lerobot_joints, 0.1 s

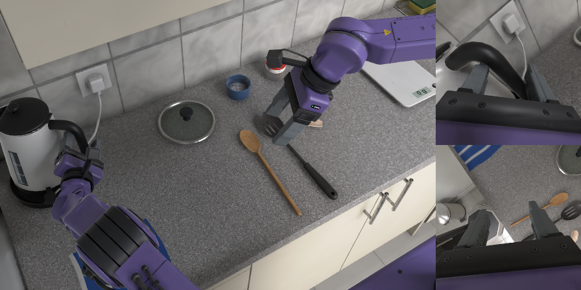R joints 138 35 61 108 112 66 -24, 474 -26 320, 18 40 -90, 91 -42 -1, 66. L joints 107 20 5 64 -70 54 149, 780 303 149, 92 -37 -14, -36 -64 -68, 60. Torso joints 842. Camera 31 367 992, 53 -31 -79, -50 -87 0
{"right_j1.pos": 138.5, "right_j2.pos": 34.9, "right_j3.pos": 61.3, "right_j4.pos": 108.2, "right_j5.pos": 112.2, "right_j6.pos": 65.7, "right_j7.pos": -23.6, "right_grip.pos": 70, "left_j1.pos": 106.7, "left_j2.pos": 19.9, "left_j3.pos": 4.9, "left_j4.pos": 64.2, "left_j5.pos": -69.9, "left_j6.pos": 53.5, "left_j7.pos": 149.1, "left_grip.pos": 64, "t1.pos": 842.0}

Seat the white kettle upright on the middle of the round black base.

{"right_j1.pos": 138.9, "right_j2.pos": 35.4, "right_j3.pos": 61.3, "right_j4.pos": 109.1, "right_j5.pos": 112.0, "right_j6.pos": 65.5, "right_j7.pos": -23.2, "right_grip.pos": 70, "left_j1.pos": 107.9, "left_j2.pos": 19.8, "left_j3.pos": 4.6, "left_j4.pos": 65.4, "left_j5.pos": -69.0, "left_j6.pos": 53.6, "left_j7.pos": 146.0, "left_grip.pos": 57, "t1.pos": 842.5}
